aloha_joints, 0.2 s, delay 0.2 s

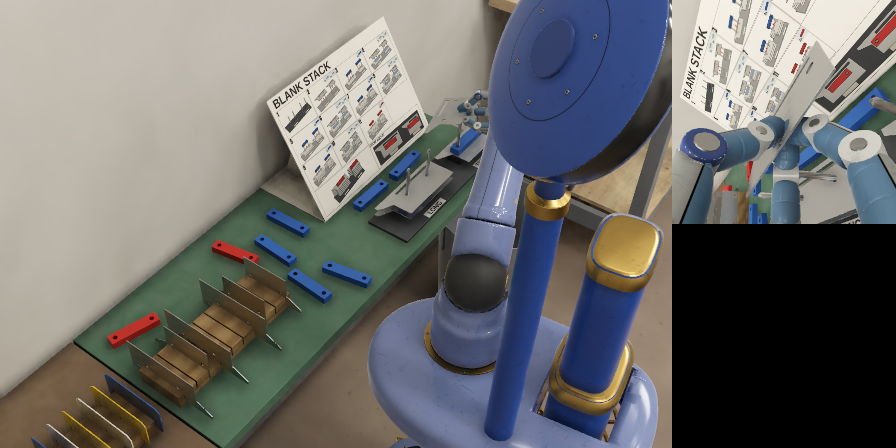R joints 78 46 -21 89 83 96 48, 280 -493 183, 96 11 -26, -26 5 -96, 0, tips 0 -7 146, 5 4 146, -5 4 146. Torso joints 517. Base. Camera -226 1026 1379, 34 -63 -70, -88 -47 -1
[1.364, 0.800, -0.363, 1.560, 1.457, 1.681, 0.844, 0.00, 0.000, -0.007, 0.146, 0.005, 0.004, 0.146, -0.005, 0.004, 0.146, 0.517, 0.000, 0.000, 0.000]

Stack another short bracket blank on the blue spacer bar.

[1.449, 0.927, -0.314, 1.485, 1.659, 1.596, 0.774, 0.27, 0.000, 0.021, 0.126, -0.025, -0.015, 0.115, 0.028, -0.016, 0.114, 0.517, 0.000, 0.000, 0.000]
